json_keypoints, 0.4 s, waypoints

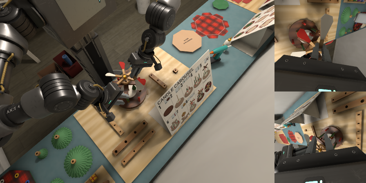R 495 -193 312, 21 49 -85, -14 -84 -52, 26. L 439 -63 288, -18 -49 -85, -36 -77 52, 11. Base. Camera 712 -303 877, -31 28 -91, 77 63 -7
{"right": {"points": [470.3, -251.5, 414.2, 498.3, -173.6, 324.3, 491.9, -212.4, 300.4]}, "left": {"points": [461.0, -4.4, 389.9, 433.4, -75.0, 295.6, 444.7, -51.0, 279.4]}, "base": [0.0, 0.0, 0.000]}

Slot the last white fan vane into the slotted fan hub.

{"right": {"points": [479.1, -270.9, 427.9, 490.1, -226.7, 314.5, 486.0, -271.8, 305.9]}, "left": {"points": [425.0, -60.4, 397.2, 410.2, -90.4, 281.5, 420.7, -73.8, 277.6]}}
